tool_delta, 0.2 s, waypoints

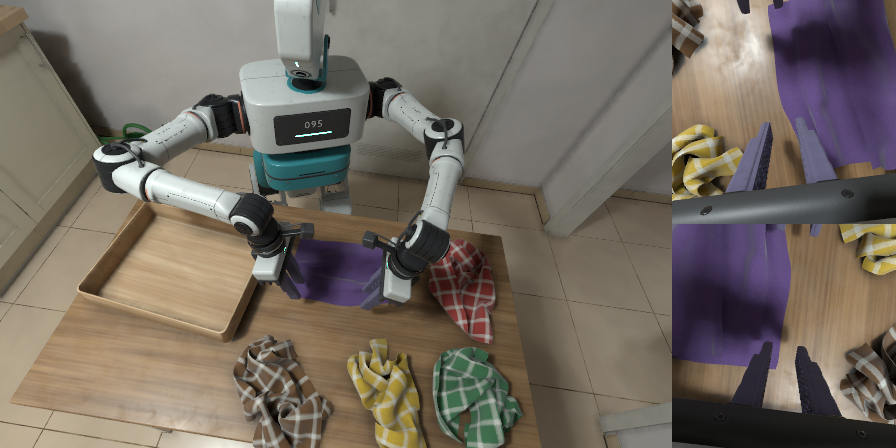R -50 735 356, 28 96 -8, -16 -3 -99, 30. L 118 734 334, -27 96 2, 16 2 99, 31. Base. Camera 800, 5 80 59, 100 -6 0

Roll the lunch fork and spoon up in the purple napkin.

R503491488501492500504 L484510483499494500504 B500500500
